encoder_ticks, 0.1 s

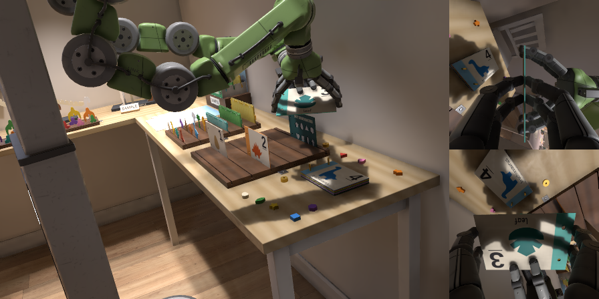R joints 18 -26 75 69 153 132 -14, 499 -239 184, 28 28 -92, -71 71 0, 126, tips 19 -80 143, 18 81 142, -18 82 142, -18 -80 143. L joints -20 40 26 17 104 -111 109, 528 -210 206, -38 -85 -37, -28 -28 92, 0, tips 18 6 146, 18 -6 146, -18 -6 146, -18 7 146. Torso joints 736. Base. Camera -173 -1024 454, 44 83 -34, 85 -51 -16
2253,1747,2899,2832,3790,3555,1893,126,19,-80,143,18,81,142,-18,82,142,-18,-80,143,1823,2504,2340,2238,3227,788,3285,0,18,6,146,18,-6,146,-18,-6,146,-18,7,146,736,0,0,2048

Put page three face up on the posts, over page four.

2253,1747,2899,2832,3790,3554,1893,126,19,-69,147,18,62,149,-18,63,149,-18,-59,149,1823,2504,2340,2238,3227,787,3286,0,18,-3,141,18,7,139,-18,10,138,-18,-6,140,736,0,0,2048
